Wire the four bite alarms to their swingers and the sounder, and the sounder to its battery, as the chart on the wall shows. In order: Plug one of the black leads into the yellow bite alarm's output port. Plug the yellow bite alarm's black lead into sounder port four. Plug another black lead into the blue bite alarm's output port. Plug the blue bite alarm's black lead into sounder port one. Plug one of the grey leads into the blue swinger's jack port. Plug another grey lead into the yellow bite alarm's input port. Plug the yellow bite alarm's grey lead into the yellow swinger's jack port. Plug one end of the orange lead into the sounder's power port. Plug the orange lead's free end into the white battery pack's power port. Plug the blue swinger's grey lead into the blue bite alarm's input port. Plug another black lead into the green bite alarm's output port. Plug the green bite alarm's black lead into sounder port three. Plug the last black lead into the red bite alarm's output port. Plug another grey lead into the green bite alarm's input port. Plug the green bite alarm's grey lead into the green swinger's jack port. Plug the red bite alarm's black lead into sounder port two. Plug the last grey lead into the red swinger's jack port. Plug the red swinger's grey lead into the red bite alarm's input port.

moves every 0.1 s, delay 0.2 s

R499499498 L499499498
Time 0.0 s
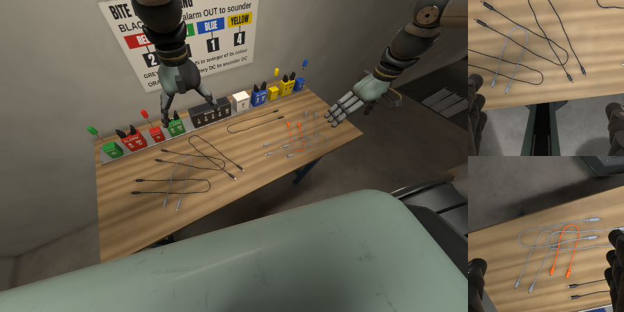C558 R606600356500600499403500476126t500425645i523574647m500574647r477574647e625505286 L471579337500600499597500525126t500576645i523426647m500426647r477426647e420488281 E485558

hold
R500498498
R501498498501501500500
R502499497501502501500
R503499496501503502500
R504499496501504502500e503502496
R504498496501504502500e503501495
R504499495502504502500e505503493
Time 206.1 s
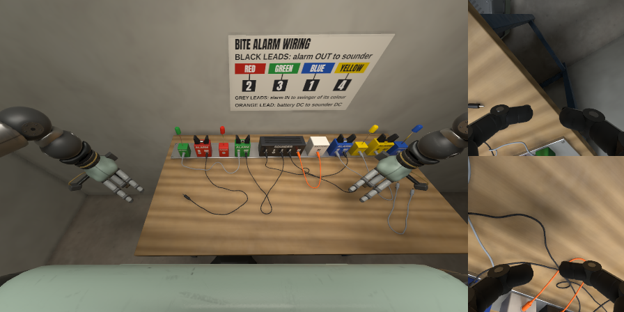C552 R630634327486599509424495436024t500478629i523602630m500520630r477603629e646550248 L395633326513599509423504564025t500522629i523397629m500480631r477398629e356549254 E500552

hold
hold
hold
R487500498
R472501498500499500500
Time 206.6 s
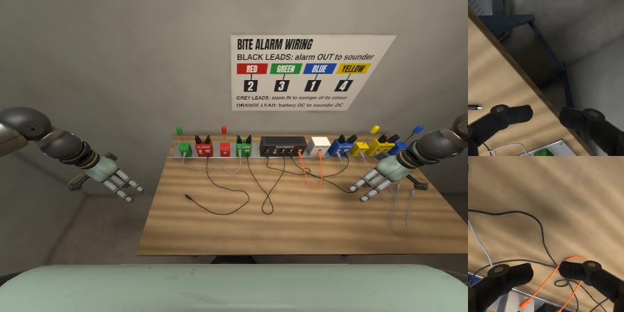C552 R630634327486599509424495436024t500478629i523602630m500520630r477603629e646550248 L396633326513599508423505564025t500522629i523397629m500480631r477398629e357549254 E500552

R456502498500498500500
R446503497500498500500
R440504496500498501500
R439504496500497501500
R437504496500497501500e492495532
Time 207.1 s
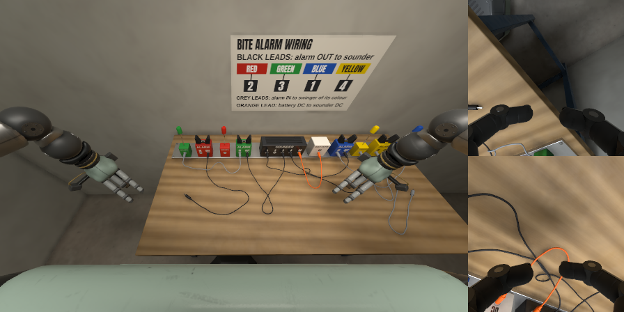C552 R610635326487599508425496434024t500478629i523602630m500520630r477603629e646549254 L396633326513599508423505564025t500522629i523397629m500480631r477398629e357549254 E500552

R437504496500498501500e488493538
R439504496500498501500e485493541
R438505495500497501500
R438504496500497501500
R439504497500497500500
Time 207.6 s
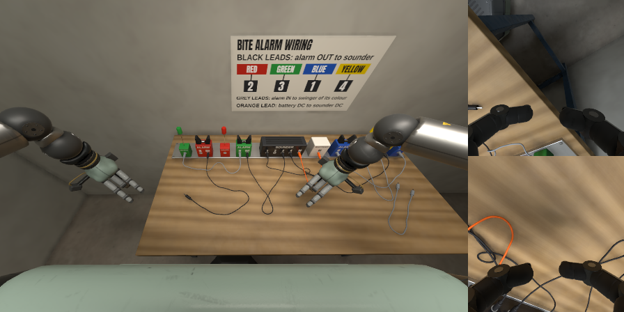C552 R576638325486599508428495430024t500478629i523602629m500520630r477603629e638546275 L396633326513599508423505564025t500522629i523397629m500480631r477398629e357549254 E500552

R441504497e464497551
R439505496500498501500e457498550
R439505496500497501500
R439505497500497501500
R439504498501497501500
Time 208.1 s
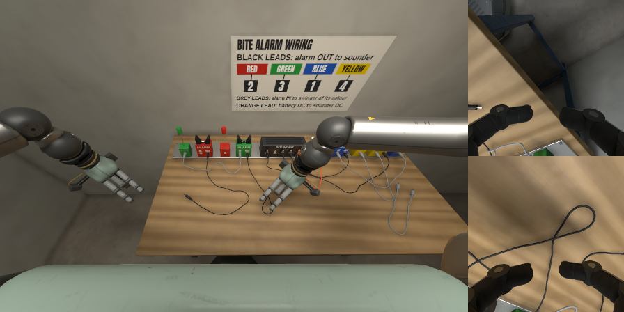C552 R542641323485599507432495427024t500478629i523602629m500520630r477603629e617546302 L396633326513599508423505564025t500522629i523397629m500480631r477398629e357549254 E500552

R441504497e442505533
R440504497500498500500e439503529
R440504497500497501500e439506523
R439505497501497501500e440508517
R441505497501497501500e441507512
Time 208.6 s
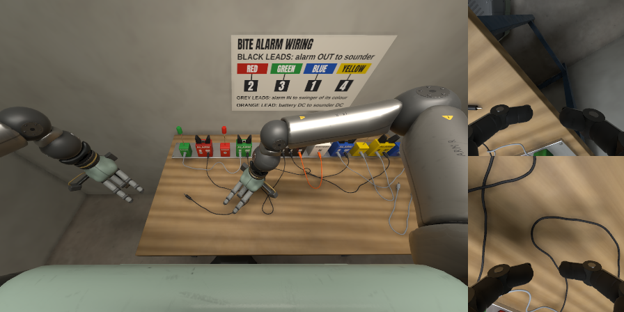C552 R507645322485599507435495424024t500478629i523602629m500520630r477603629e585550320 L396634326513599509423505564025t500522629i523397629m500480631r477398629e358549254 E500552

R440504498
R439504498500498501500
R440504497500497500500
R441505497501497500500
R454509498501498501500
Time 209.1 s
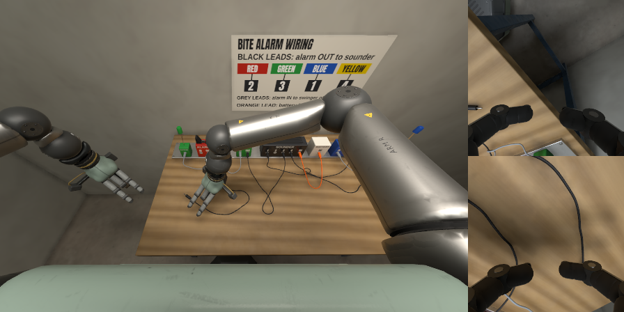C552 R473647321484598506439494421024t500478629i523602629m500520630r477603629e551553323 L396633326513599509423505564025t500522629i523397629m500480631r477398629e358549254 E500552

R468514498
R483518499501499501500e481510494
R493519500e489508496
R499512500
hold
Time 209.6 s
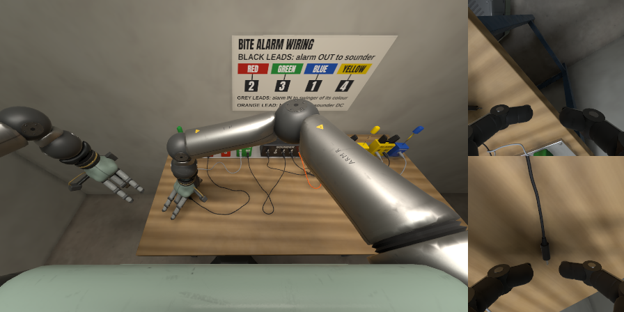C552 R454654320483598506441495419024t500478629i523602629m500520630r477603629e536558319 L397633326513599509423505564025t500522629i523397629m500480631r477398629e358549254 E500552

hold
hold
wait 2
R502499499
hold
hold
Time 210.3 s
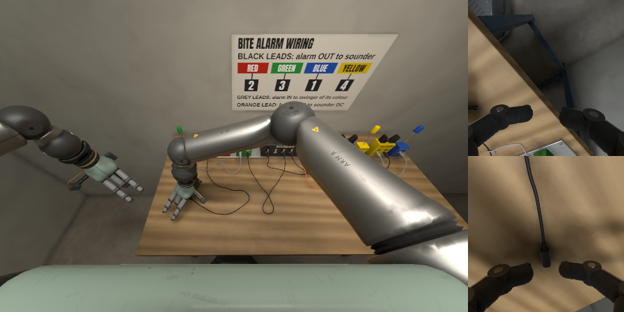C552 R454656320483598506442495419024t500478629i523602629m500520630r477603629e535558319 L396633326513599509423505564025t500522629i523397629m500480631r477398629e358548254 E500552

hold
R501506497t500503500m500497500
R501513496t500503499i500499501m500495498r500499501
R501515497t500501500i500501500m500499500r500499500
R502513498m500498500
R501511498t500504498i500497502m500492497r500498502
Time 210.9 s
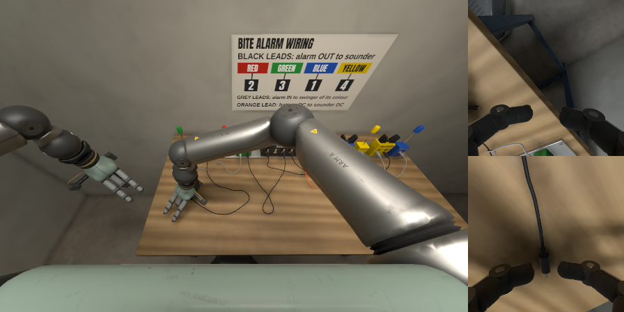C552 R454660319483598506442495419019t500480628i523602630m500517630r477603629e535561319 L396633326513599509423505564025t500522629i523397629m500480631r477398629e358548254 E500552

R501509499t500500501i500499500m500499501r500503497
R501506499t500503501m500498501r500504496
Rt500504501i500504496m500497502
hold
Rt500504501m500495500
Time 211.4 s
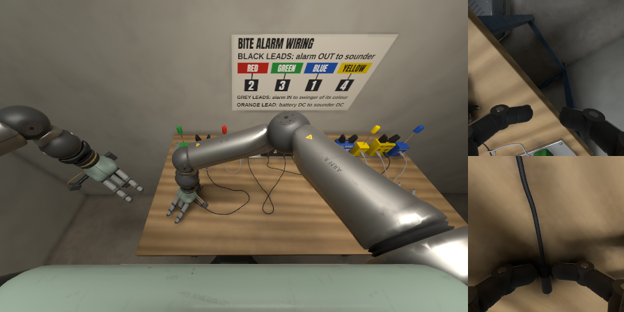C552 R454665319483598506441495419014t500482628i523598633m500514630r477599632e534563318 L396633326513599509423505564025t500522629i523397629m500480631r477398629e358548254 E500552

Rt500504501m500495500
Rm500495500
Rt500503501m500495500
Rt500503498i500503498m500492495r500503497
Rt500509494i500499500m500484488r500500499
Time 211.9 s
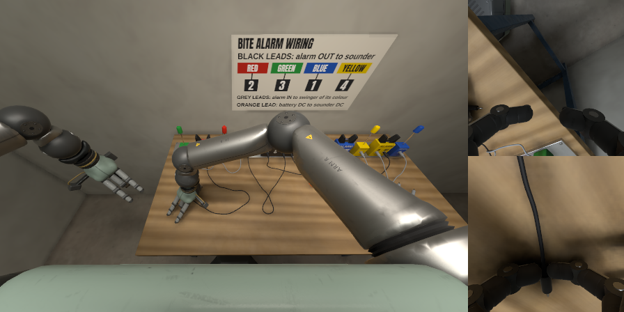C552 R454665319483598506441495419004t500487629i523599633m500508631r477598633e534563318 L396633326513599509423505564025t500522629i523397629m500480631r477398629e358548254 E500552

Rt500513490i500496503m500478482r500497502
Rt500514491i500494505m500478484r500495504
Ri500494505r500496503
Rt500513493i500494505m500480485
Rt500514492i500493505m500479484r500498501
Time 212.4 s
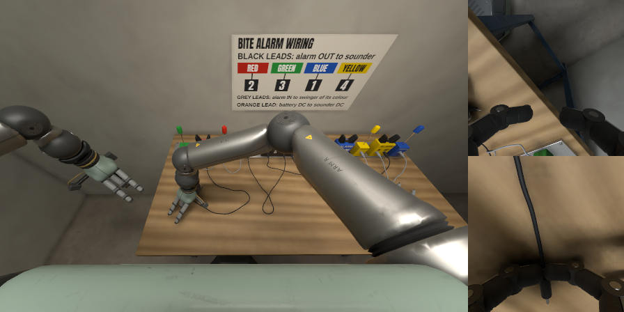C552 R454665319483598506442495419000t500489627i523598633m500505629r477592638e535564318 L396633326513599508423505564025t500522629i523397629m500480631r477398629e358548254 E500552

Ri500493505
Rt500512493i500493505m500482487r500498501
Rt500509495m500485490r500497502
hold
R502499500t500510494m500483489r500499501
R502490500
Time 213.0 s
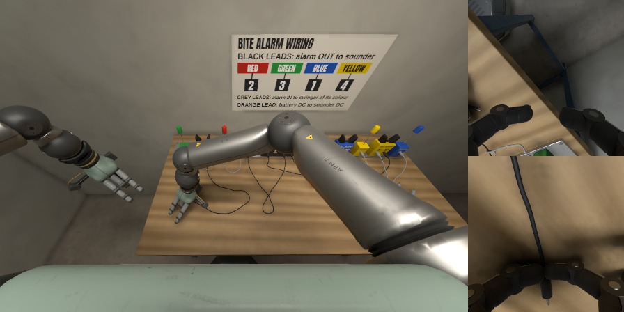C552 R453665319482598505442494419000t500489628i523597634m500505630r477588640e535564318 L396633326513599509423505564025t500522629i523397629m500480631r477398629e358548254 E500552

R502477500t500511494m500482488r500502499
R504461500500501500500t500512493i500495503m500482487r500503498
R510452502500503500500t500509495i500495503m500485490r500502499
R528465509500507498500t500506497i500495503m500489494
R547484515498512497500t500504498m500493496r500502499e535487508
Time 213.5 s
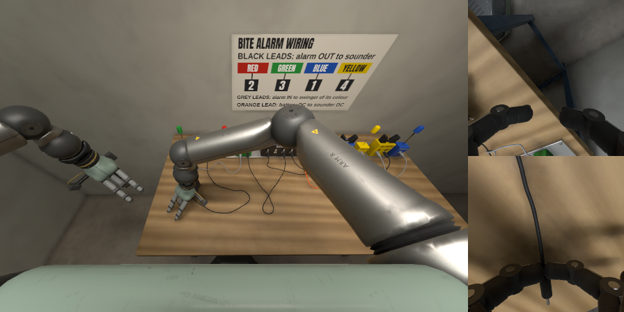C552 R455653319483598506440494420000t500489628i523589639m500505631r477590640e539555320 L396633326513599508423505564025t500522629i523397629m500480631r477398629e358548254 E500552

R556496519497514497500t500504498i500500499m500494496r500504497
R557500520498515497500i500503498m500493496r500505496
R556502518498515497500t500505497i500503498m500492495r500504497
R555501518497514497500i500501500m500491495r500503498
R555500519497514497500t500506497i500498501m500490494r500502499
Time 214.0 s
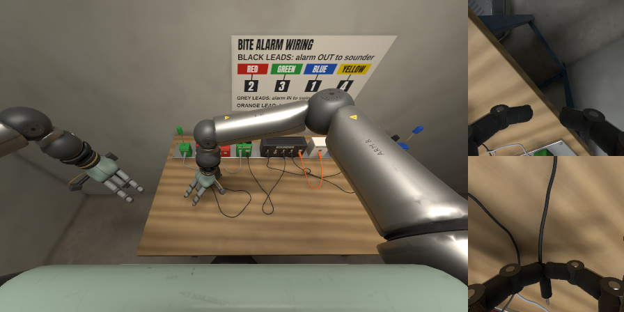C552 R481647329489599506423495436000t500489629i523588640m500506631r477591638e562553323 L396633326513599508423505564025t500522629i523397629m500480631r477398629e358549254 E500552

R557500520497515497500i500496502r500500499e541496495
R556501519497514498500t500507496m500489493r500499501e539496494
R556501519497514498500i500495502r500496502e538498491
R555501519497514498500t500508495i500495503m500488492r500494504e535500490
R557500520497515498500i500495503r500497502e533495489
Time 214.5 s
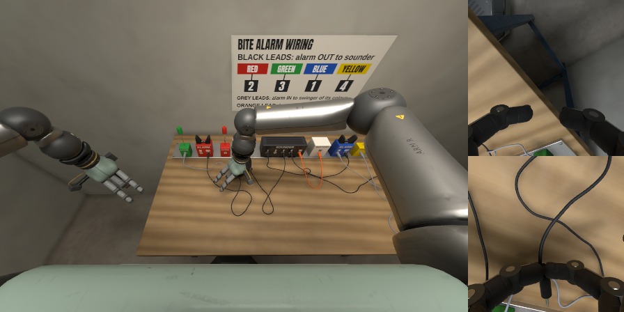C552 R511648340495600503409496459000t500489629i523585642m500505631r477593637e585551320 L396633326513599509423505564025t500522629i523397629m500480631r477398629e358549254 E500552

R556501519497515498500e527488490 Le501497502
R554501520497514498500e524490491
R552503520497513498500e519498491
R546505519497512499500e514501493
R532509517498508499500
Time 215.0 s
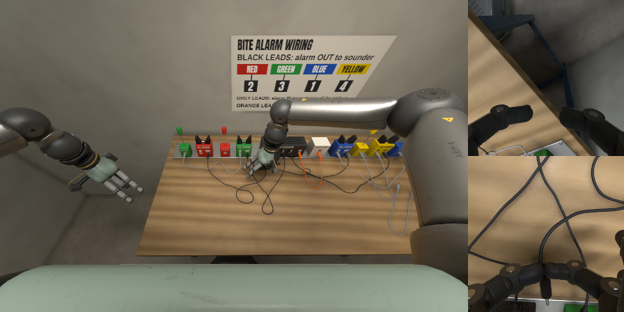C552 R541649351498600497401498486000t500489629i523579645m500505631r477587642e600549314 L396634326513599509423505564025t500522629i523397629m500480631r477398629e358548254 E500552

R519513517499505499500
R508515514
R503514512
R501509506i500499500r500502499
R501503501
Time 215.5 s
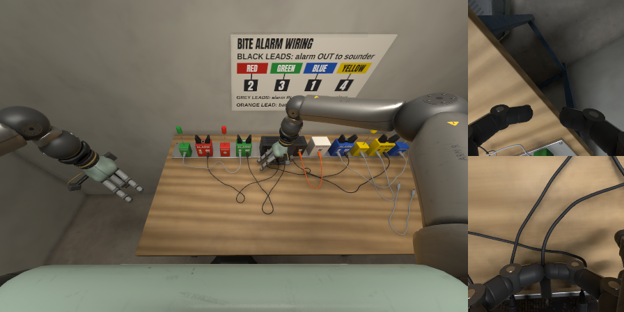C552 R554655361499600494400499498000t500489629i523579645m500505631r477587641e599551314 L396633326513599509423505564025t500522629i523397629m500480631r477398629e357548253 E500552

hold
hold
R500494506501501501500
R500491512
R500495511500501501500
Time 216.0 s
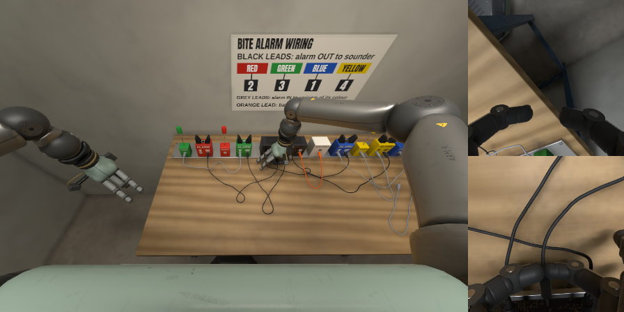C552 R554657362499600495400499498000t500489629i523578645m500505631r477589640e598552315 L396633326513599509423505564025t500522629i523397629m500480631r477398629e357548253 E500552

R500501508
R501501506
R501498506501500500500
R501496507502499500500m500487491
R500494509t500510494m500484489
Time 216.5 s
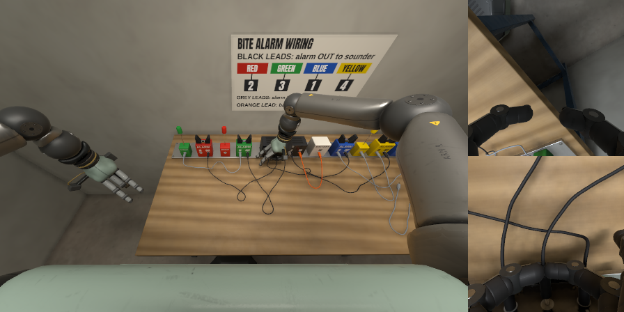C552 R553655367498600495400498499000t500489629i523578645m500505631r477589640e595552316 L396633326513599508423505564025t500522629i523397629m500480631r477398629e358548253 E500552

R500495509504499501500t500511493m500482487
R500496511507499501500t500513491m500480485
R501496512508500501500t500515490m500478483
R501496510509500500500t500516489m500476481
Rm500475480
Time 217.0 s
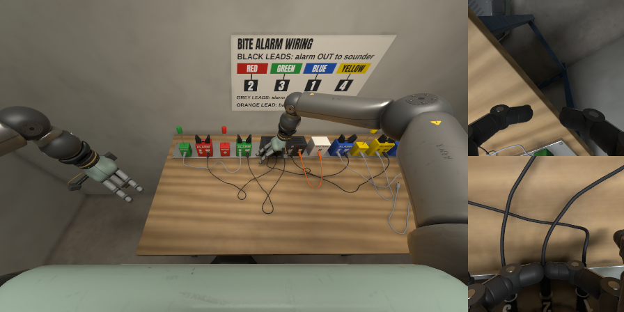C552 R553655371497600500400497497000t500489629i523578645m500506631r477589640e597552316 L396633326513599509423505564025t500522629i523397629m500480631r477398629e358548254 E500552

R500495509
R500496504501500501500t500516488
R500498499499499501500
R500498498
R500498498
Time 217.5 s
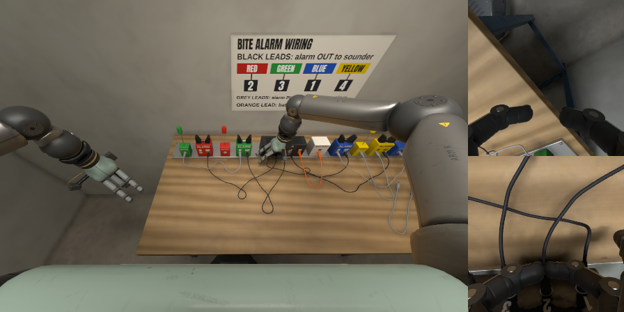C552 R553655370497600505400498497000t500489630i523578645m500506632r477589640e599552315 L396633326513599509423505564025t500522629i523397629m500480631r477398629e358548254 E500552

hold
hold
hold
Rt500516488
Rt500510492i500506497m500483486r500503497
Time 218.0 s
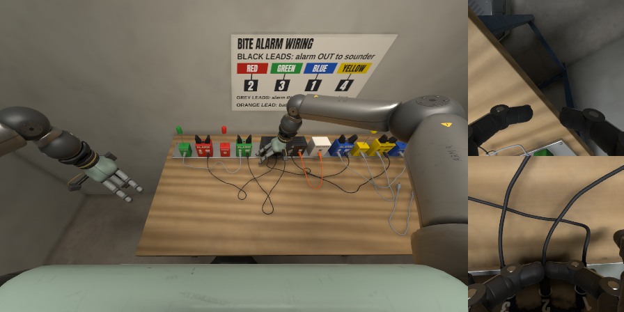C552 R553655370497600504400497496000t500489630i523578645m500506632r477589640e599552314 L396633326513599509423505564025t500522629i523397629m500480631r477398629e357548253 E500552

Rt500499498i500516491m500500495r500506496
Rt500490499i500517490m500513498r500512490
Rt500489500i500513491m500515499r500510492
Rt500489500i500511492m500514501r500508493
Rt500495500i500508494m500506501
Ri500506495
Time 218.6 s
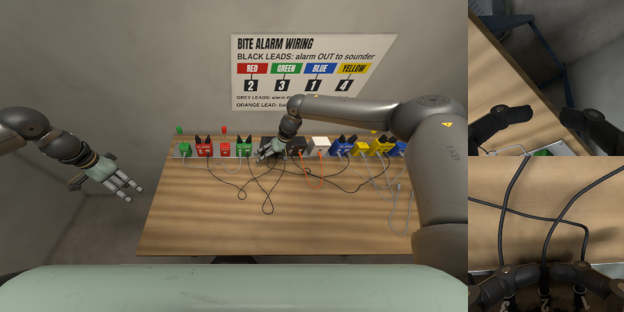C552 R553654370497600505400497496018t500481629i523595635m500517630r477599632e600551314 L396633326513599509423505564025t500522629i523397629m500480631r477398629e357548253 E500552

hold
hold
R501498498t500500501
R502489493
R506480488500501500500
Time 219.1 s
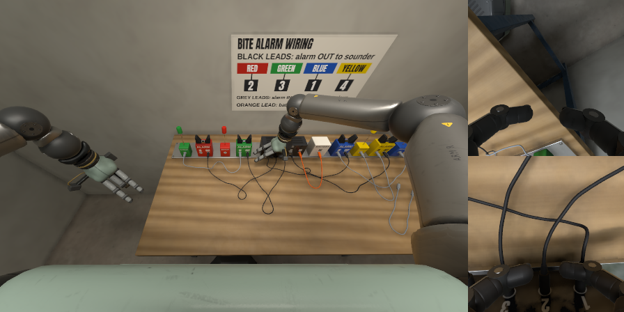C552 R553654369497600505400497496025t500478629i523602629m500520630r477602629e600551314 L396633326513599509423505564025t500522629i523397629m500480631r477398629e358548253 E500552

R522479483500503500500e523486487
R539483480501506501500e536488477
R552490481501507501500e541494471
R558497483501508500500e537499470
R559499485501509500500e535500468
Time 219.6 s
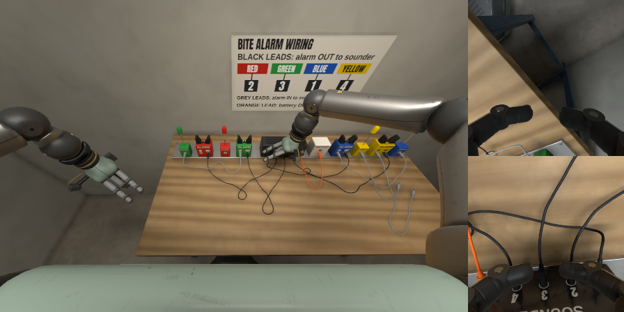C552 R569646361497600506400497504024t500478629i523603629m500520630r477602629e616546304 L396633326513599508423505564025t500522629i523397629m500480631r477398629e358548253 E500552

R560500485501509501500e534502465
R558499485502508501500e529503465
R558499484502508500500e525502466
R558499484502509500500e520503468
R560499485502509500500e519502467
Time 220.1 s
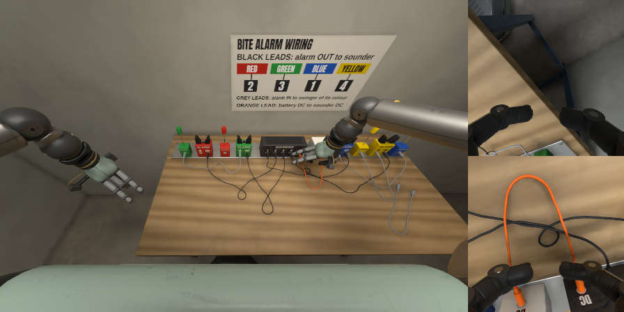C552 R601646353498600510402496519024t500478629i523603629m500520630r477602629e633547284 L396633326513599508423505564025t500522629i523397629m500480631r477398629e357548254 E500552

R559500485501509499500
R560499485501509499500
R559499485502508500500
R559500484502509500500
R558499485502509499500
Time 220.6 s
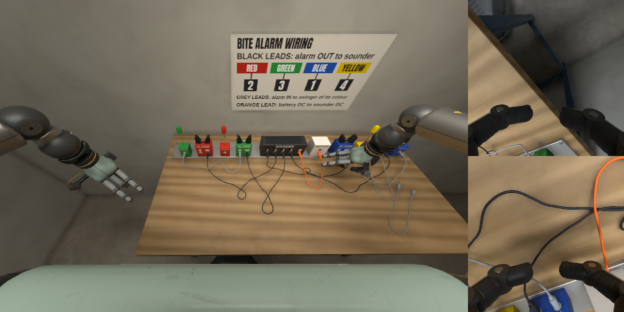C552 R634645346499599513407495536024t500478629i523603629m500520630r477602629e642548266 L396633326513599509423505564025t500522629i523397629m500480631r477398629e357548254 E500552

R559499485502509499500e504501486
R559499485501508499500e503499491
R559499485501508499500e501500497
R558499486502509499500e500502499
R558500485502509499500
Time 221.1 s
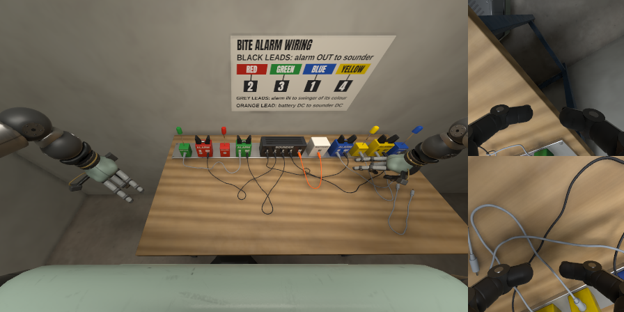C552 R666645338502599515414494550024t500478629i523603629m500520630r477602629e644550259 L396633326513599508423505564025t500522629i523397629m500480631r477398629e357548254 E500552

R548504487501507499500
R535509491501505499500
R520515495501503499500
R508517497
R502510498
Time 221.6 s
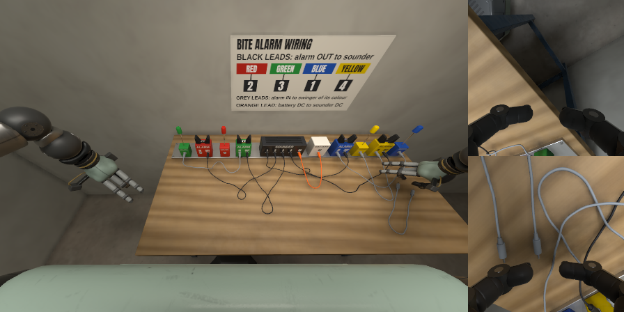C552 R689650332504598517420493560024t500478629i523603629m500520630r477602629e643552263 L396633326513599509423505564025t500522629i523397629m500480631r477398629e357548254 E500552

hold
hold
R499499499
R499501499t500502499m500499500
R499509499t500501499
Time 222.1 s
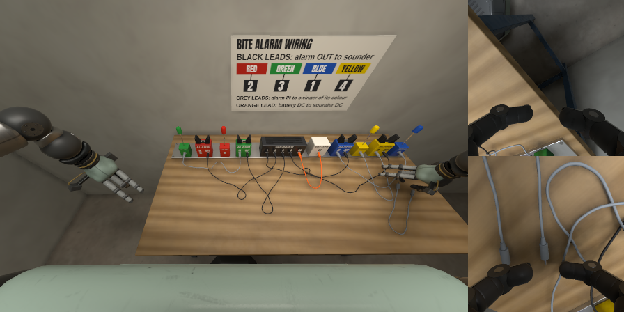C552 R690653332505598518420493560024t500478629i523603629m500520630r477602629e643553264 L396633326513599509423505564025t500522629i523397629m500480631r477398629e357548254 E500552

R498517499t500504498i500498502m500494498r500498502
R498520498t500501500i500500501m500499500r500501500
R499518498t500501500m500498500
R499515498t500505498i500496503m500492497r500496503
R499512499t500502501i500500499m500498501r500499500
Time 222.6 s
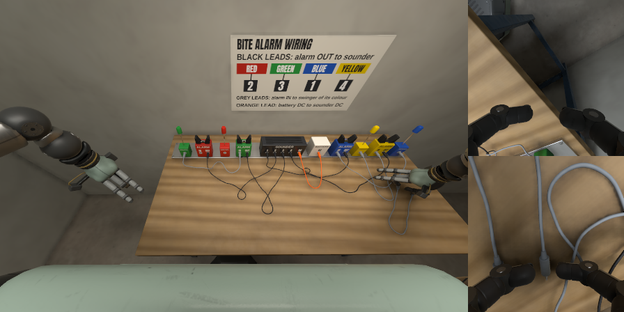C552 R689662332505598517420493560019t500480628i523603629m500517630r477603629e642557266 L396633326513599508423505564025t500522629i523397629m500480631r477398629e357548254 E500552

R499507499t500504501i500502498m500496501r500502498
Rt500503501m500497502
Rt500504501
R499500499t500504500m500495500
Rt500504500m500495500
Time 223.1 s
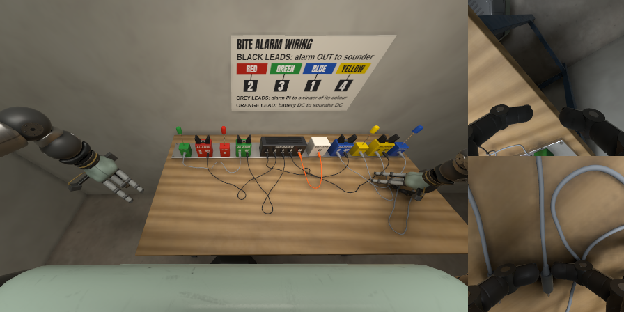C552 R689665332505598518420493560008t500485629i523600632m500511631r477600632e641559268 L396633326513599509423505564025t500522629i523397629m500480631r477398629e357548254 E500552

Rt500504500m500495500
Rt500499500m500499500
Rt500505497i500501499m500490494r500501499
Rt500511493i500498501m500482487r500498502
Rt500515490i500495504m500477482r500495504
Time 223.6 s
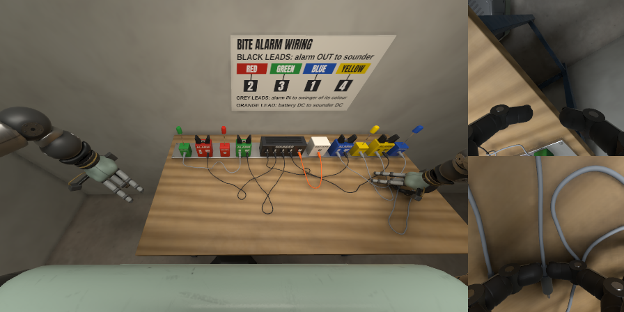C552 R689665332505598517420493560002t500488629i523600632m500507631r477600632e641559268 L396633326513599509423505564025t500522629i523397629m500480631r477398629e357548254 E500552

Ri500493505m500478483r500493505
Rt500514491i500493506r500493505
Rt500512493m500481487r500493505
Rt500510495m500484490r500494504
Rt500508496i500496503m500487492r500497502
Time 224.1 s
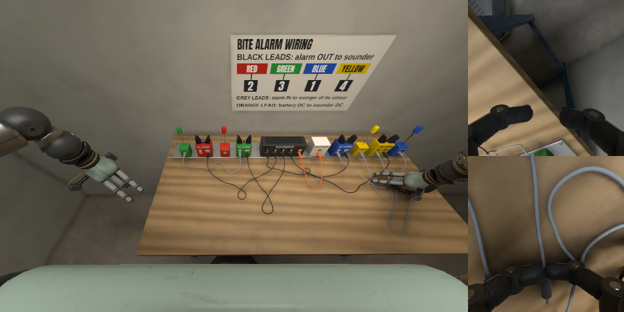C552 R689665332504598518420492560000t500489628i523596635m500506630r477591638e641559268 L396633326513599509423505564025t500522629i523397629m500480631r477398629e357548254 E500552

Rt500505498i500497502m500491495r500501499
Rt500503499i500498501m500494497
Ri500499500r500503498
R501499499t500504498i500497502m500493496r500503498
Rm500494497r500504497e499507502
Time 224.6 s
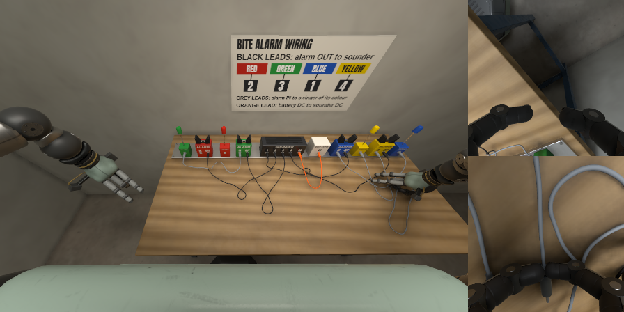C552 R689665332505598518420493560000t500489629i523597634m500506631r477590639e641559267 L396633326513599509423505564025t500522629i523397629m500480631r477398629e357548254 E500552

R501499499500500499500e499510499
Rm500493496e499510499
R500499499500500499500
R500499500e498508502
R500498500t500505497m500492495e498510502
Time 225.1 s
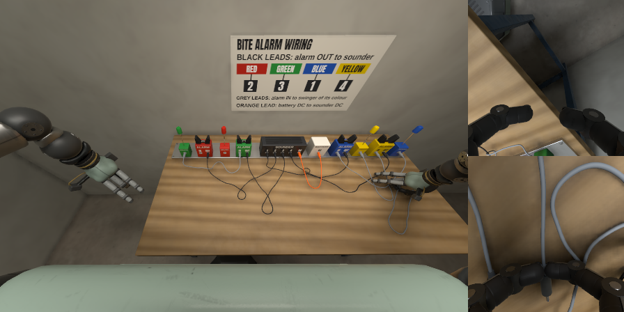C552 R689666332505598518420493560000t500489629i523597634m500506631r477594636e641562267 L396633326513599509423505564025t500522629i523397629m500480631r477398629e357548254 E500552

R500499500i500496503m500491495r500499501e497510502
R500498500500500499500t500506496i500495504m500490494r500497502e499508502
Ri500494504r500496503e499507501
R501499499t500507496i500493504m500489493r500495503e497509502
Ri500493504m500488493r500494504e497509504
